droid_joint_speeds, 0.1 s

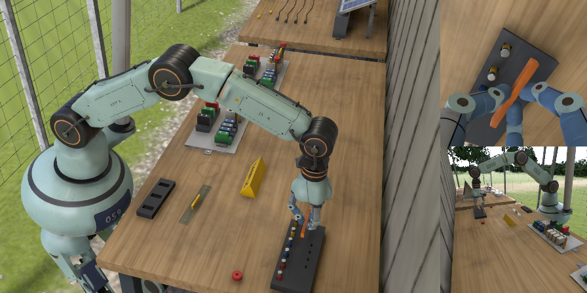R joints -13 40 63 -3 67 -2, 596 141 78, 1 0 -100, 96 28 1, 10, tips 0 -11 148, 12 8 147, -11 8 146. Torso joints 228. Base. Camera 895 -664 935, -46 65 -60, 82 57 0

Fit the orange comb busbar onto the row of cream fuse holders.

[-0.41, -0.31, 0.53, -0.06, -0.15, 0.39, 1.00, 0.000, 0.000, 0.000, 0.000, 0.000, 0.000, 0.000, 0.000, 0.000, 0.000, 0.000, 0.000, 0.00]
